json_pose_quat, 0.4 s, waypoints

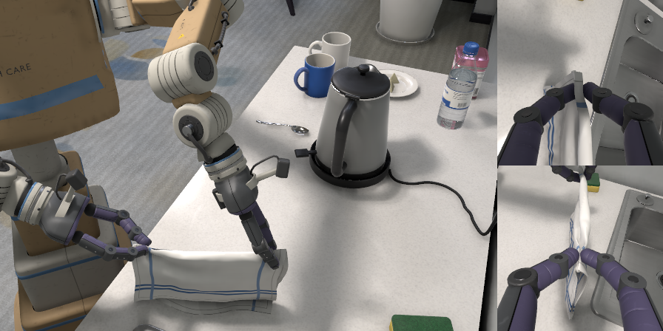R 529 163 1071, 40 78 -47, 90 -42 7, 0, tips 0 -9 147, 0 7 148. L 617 349 1059, 51 25 -82, 83 -39 40, 0, tips 0 9 147, 0 -7 147. Camera 1088 138 1690, -71 26 -65, 36 93 -2
{"right": {"position": [0.529, 0.163, 1.071], "rotation": [0.251, -0.714, -0.476, -0.448], "gripper": 0.000, "thumb": [0.000, -0.009, 0.147], "index": [0.000, 0.007, 0.148]}, "left": {"position": [0.617, 0.349, 1.059], "rotation": [0.050, 0.779, 0.552, 0.294], "gripper": 0.000, "thumb": [0.000, 0.009, 0.147], "index": [0.000, -0.007, 0.147]}}

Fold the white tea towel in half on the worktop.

{"right": {"thumb": [0.000, 0.006, 0.140], "index": [0.000, -0.013, 0.138]}, "left": {"position": [0.617, 0.349, 1.060], "thumb": [0.000, -0.006, 0.140], "index": [0.000, 0.013, 0.137]}}
